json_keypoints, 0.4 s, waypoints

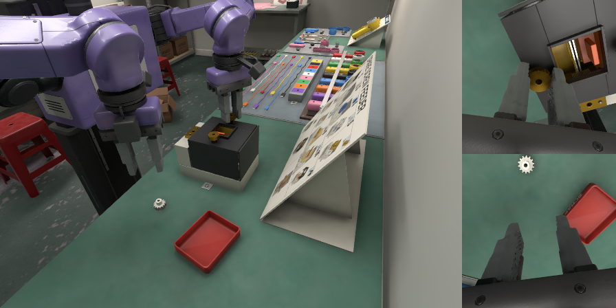R 413 -252 951, 0 -1 -100, 84 55 0, 38. L 465 7 934, 0 0 -100, -53 -85 0, 24. Base. Camera 729 -513 1244, -37 71 -60, 90 43 -5
{"right": {"points": [413.0, -251.5, 1070.6, 388.8, -268.2, 950.7, 437.6, -236.2, 950.6]}, "left": {"points": [465.6, 7.4, 1053.8, 453.7, -11.2, 933.8, 476.8, 26.1, 933.8]}, "base": [0.0, 0.0, 0.000]}

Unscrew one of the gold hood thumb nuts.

{"right": {"points": [412.9, -251.9, 1070.6, 388.7, -268.6, 950.6, 437.5, -236.5, 950.5]}, "left": {"points": [464.7, 7.4, 1053.7, 470.2, -1.1, 933.8, 458.9, 15.4, 933.7]}}
